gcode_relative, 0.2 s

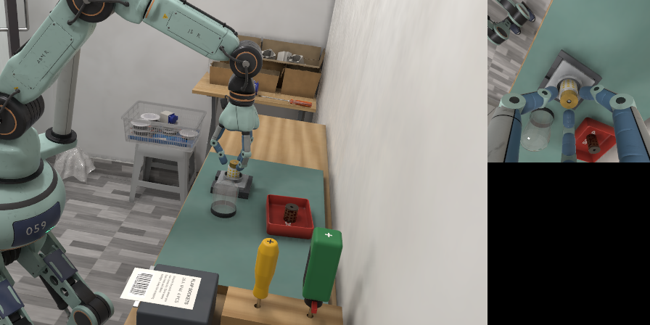R 468 239 99, 1 0 -100, 89 45 1, 36, tips 0 -26 147, 22 13 147, -23 13 147. Base. Camera 980 -694 606, -42 80 -43, 85 51 12

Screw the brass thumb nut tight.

G91 G1 X0.0 Y-0.4 Z0.1 A-0.4 B0.1 C23.5 S35.4
